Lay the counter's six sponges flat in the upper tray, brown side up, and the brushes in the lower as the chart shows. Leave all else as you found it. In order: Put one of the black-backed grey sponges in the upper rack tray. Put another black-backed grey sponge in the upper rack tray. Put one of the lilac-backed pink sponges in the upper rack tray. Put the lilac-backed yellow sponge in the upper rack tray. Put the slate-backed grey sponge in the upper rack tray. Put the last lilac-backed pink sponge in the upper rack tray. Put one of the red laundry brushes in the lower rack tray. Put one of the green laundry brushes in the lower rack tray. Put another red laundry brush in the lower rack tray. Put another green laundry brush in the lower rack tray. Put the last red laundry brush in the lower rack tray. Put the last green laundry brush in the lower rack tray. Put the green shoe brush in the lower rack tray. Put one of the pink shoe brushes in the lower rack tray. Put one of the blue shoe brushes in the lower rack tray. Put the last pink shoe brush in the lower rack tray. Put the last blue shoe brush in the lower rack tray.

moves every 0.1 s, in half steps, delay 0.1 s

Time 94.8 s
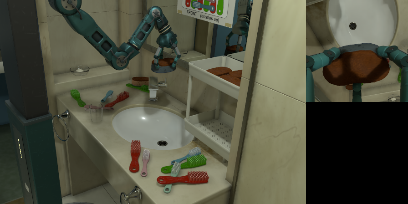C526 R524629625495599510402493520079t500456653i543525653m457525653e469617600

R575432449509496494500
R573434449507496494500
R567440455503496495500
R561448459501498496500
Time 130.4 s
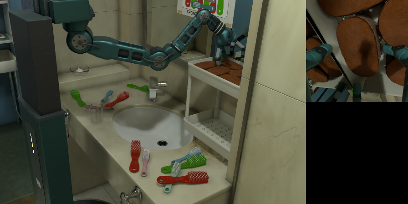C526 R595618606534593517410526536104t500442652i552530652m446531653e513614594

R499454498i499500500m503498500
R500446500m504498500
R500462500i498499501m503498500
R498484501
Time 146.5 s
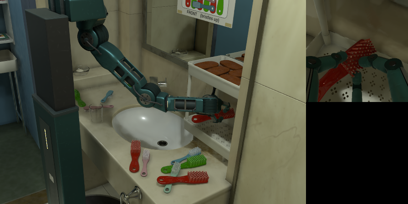C526 R591679594560558555557517420030t500471652i511506647m476514652e504648569

R486522531490472486500m516489492
R485524529486474495500m516489493
R488524524484478500500m516489493
R490524523484482502500m516489493
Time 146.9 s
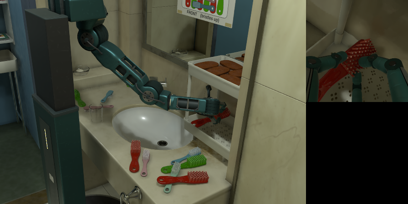C526 R588684600554558562573505432030t500471652i511506647m476514652e507645570

R493522521483486507500m516489493
R495520518483488507500m516489492
R496518518483490507500m516489492
R497516519483490507500t500512496m516489492
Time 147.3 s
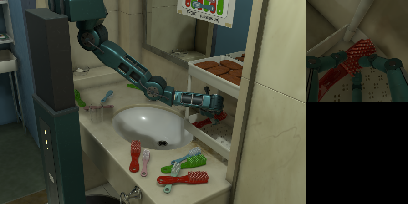C526 R587689604545567559580500440030t500471652i511506647m476514652e511641574

R496514518483492507500m516489493
R496514516485492504500m516489493
R496514509490494503500m515489493
R497512505494498502500m515489493
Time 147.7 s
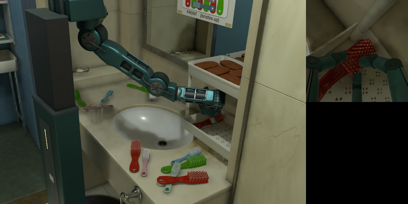C526 R586692608538575554583497445030t500470652i511506647m476514652e514638577

R499508502m515489493
Rm515489493
Rm515489493
Rm515489493
Rt500510497m512491495
Rt500503499m504497499
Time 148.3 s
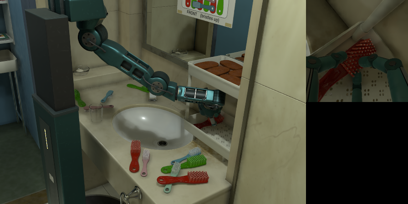C526 R586694608538576553584496445030t500470652i511506647m476514652e514638578

Rt500499500m499500500
Rt500499500i501501500m499501500
Rt500499500i502501501m499501500
Rt500498500i503502501m498501500
Rt500495500i508505502m495503500
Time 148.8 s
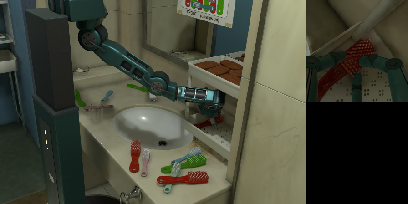C526 R586694608538576553584496445034t500468653i512507647m474515652e514638578

Rt500493500i515509504m494504500
Rt500496500i515509504m496502500
Rt500500499i512507503m498501500
hold
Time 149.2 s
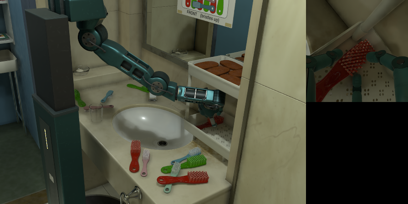C526 R586694608538576553584496445053t500462653i526515651m469518653e514638578

R501492498503500497500t500501500i504502501
R503484497507500494500
R501482498509500494500
R501482498509500494500
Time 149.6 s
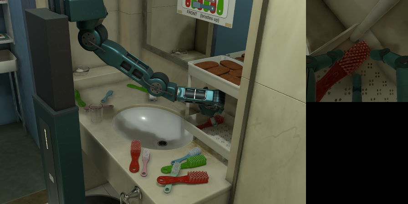C526 R586691608540573555583496445056t500463653i531518652m468518653e513639578

R499490498505500495500
R500496500
hold
hold
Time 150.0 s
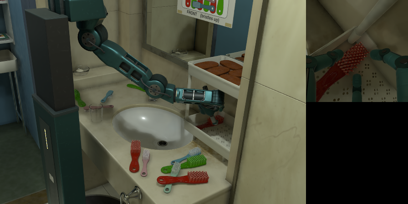C526 R586689608542570557583495445056t500463653i531518652m468518653e512641577

R496502485506508500500t500498500i503502500m498501500
R492500469512518499500t500496500i505503500m496502500
R487494460512524499500i504502500
R482486455510526499500
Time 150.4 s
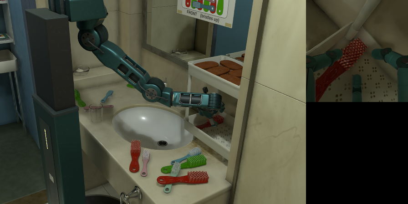C526 R585689603547567557578498438062t500460653i534520652m466520653e509644575

R476478450506528500500
R471472448502530501500
R466470449502530501500
R464474452502528501500
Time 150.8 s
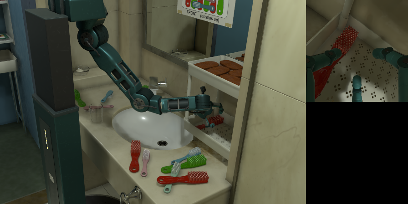C526 R580684592558566548563501422065t500459653i535520652m465520653e497655572

R460476453502526501500
R456476454505526503500
R452480459507524502500
R446486469509520504500
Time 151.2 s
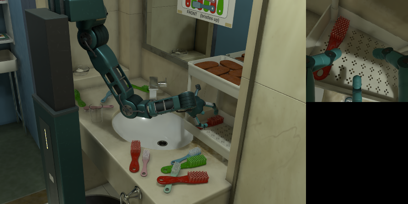C526 R571679582566566537546504411065t500459653i535520652m465520653e486663571

R441500483510516506500
R440516493512512505500
R438532502514508507500
R436542509517506510500
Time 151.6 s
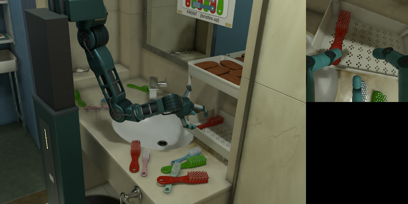C526 R558680578568565535535513407065t500459653i535520652m465520653e474669572

R438548515515504510500
R441550518513504511500
R447550525509502512500
R452552529503500512500
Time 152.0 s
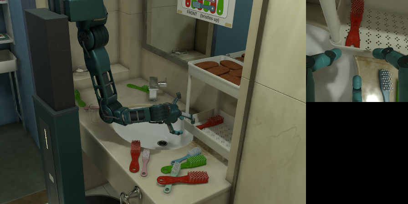C526 R545690582564566539530526408065t500459653i535520652m465520653e462674577

R458556538499496511500
R464556545494494508500
R467554546488490501500
R468552544484488496500
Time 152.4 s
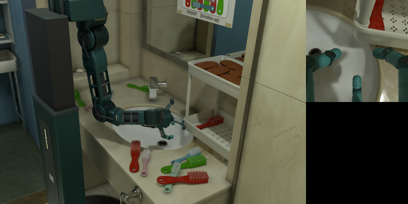C526 R536703590558571540531525408065t500459653i535520652m465520653e453676584

R472544541483486492500
R477536539483482490500
R488526539484480486500
R498520538483478484500
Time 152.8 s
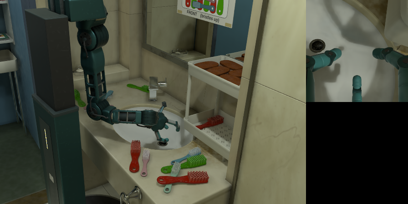C526 R530712599558572537543511411065t500459653i535520652m465520653e445677589

R506514538483476482500
R508510539482472480500
R511506542479468477500
R514504546477464475500
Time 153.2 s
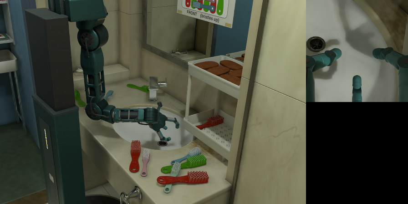C526 R532715608561568539560492420065t500459653i535520652m465520653e443677589

R515504550477458477500
R515502548478456479500
R514498544478460481500
R512498536484466486500
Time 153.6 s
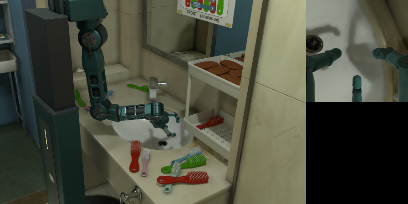C526 R535715619560565546577468446065t500459653i535520652m465520653e448677589

R506498521490480492500
R502498508
hold
hold
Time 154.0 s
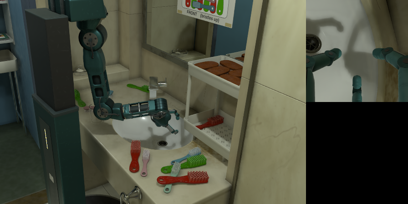C526 R536715623557565549582460458065t500459653i535520652m465520653e452676589

R503500510497490497500
R508498523492478492500
R512492538486468487500
R513488548483462484500
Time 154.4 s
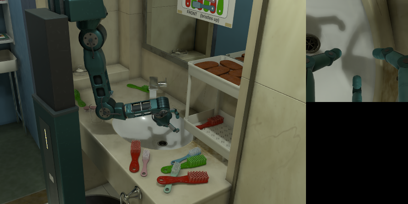C526 R537714626555565553584455469065t500459653i535520652m465520653e454676589

R513484557482458480500
R514480560482456478500
R513476563482460480500
R513474565484462477500
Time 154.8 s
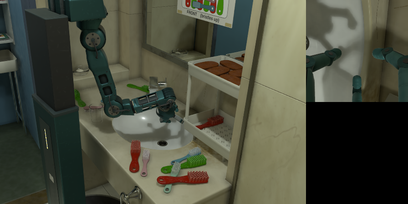C526 R540711639547565560580441502065t500459653i535520652m465520653e462674592

R513472563483464476500
R510470561483464476500
R508468560483464474500
R507466556482462472500
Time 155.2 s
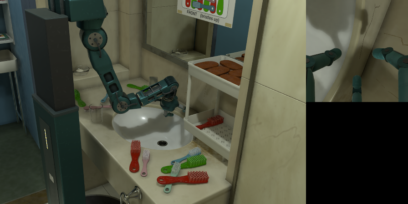C526 R542705652541565563564430531065t500459653i535520652m465520653e469672598

R506464552484460471500
R505464548486458473500
R502462545487458475500
R501462543487458476500
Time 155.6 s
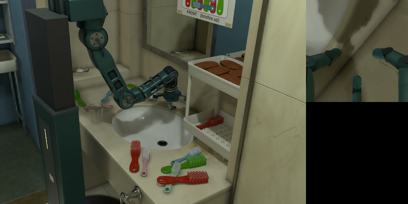C526 R543697664535565568535424555065t500459653i535520652m465520653e474669605

R500462537490460478500
R498462532492462479500
R495464528495464481500
R493466527496468485500
